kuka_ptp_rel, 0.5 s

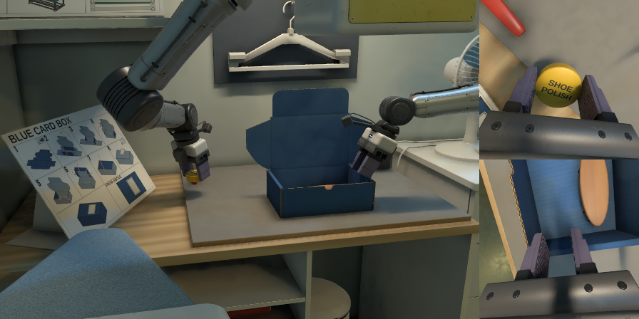R joints 4 46 -67 125 26 -55 -12, 198 -108 114, 8 46 -88, 99 -16 0, 31. L joints 15 43 -43 92 50 -63 -28, 436 286 80, 13 -22 -97, -85 -52 0, 56. Torso joints 540. Base. Camera -768 541 479, 91 -29 -28, -31 -95 -2

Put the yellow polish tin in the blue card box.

R: PTP_REL {A1 0.04, A2 0.06, A3 0.02, A4 0.02, A5 0.06, A6 0.00, A7 -0.02}
L: PTP_REL {A1 -8.83, A2 8.52, A3 -2.03, A4 22.61, A5 -5.09, A6 -2.53, A7 5.01}
L: GRIP(41.8)
